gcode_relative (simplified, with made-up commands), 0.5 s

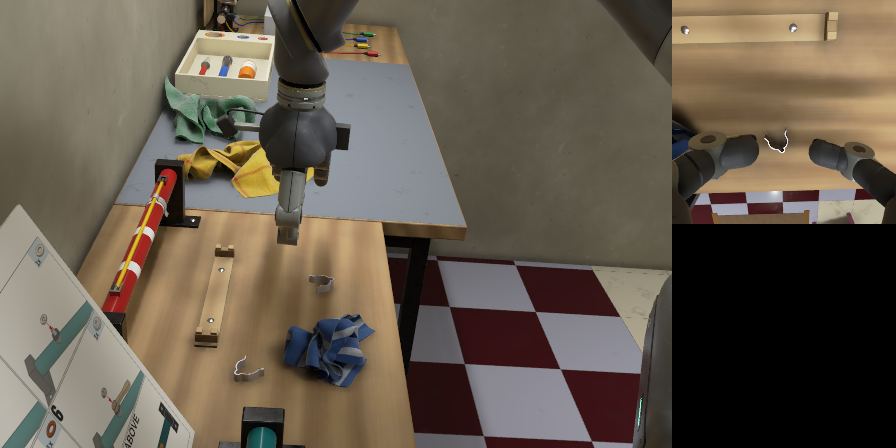R 606 -239 94, 1 -1 -100, 35 -94 2, 39, tips 0 -32 157, 30 125 157, 0 30 160, -30 124 157. Base. Camera 235 560 586, 31 -82 -48, -91 -40 9

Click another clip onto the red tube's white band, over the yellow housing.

G91 G1 X-39.3 Y-9.2 Z-28.0 A-0.3 B0.0 C21.4 S39.1
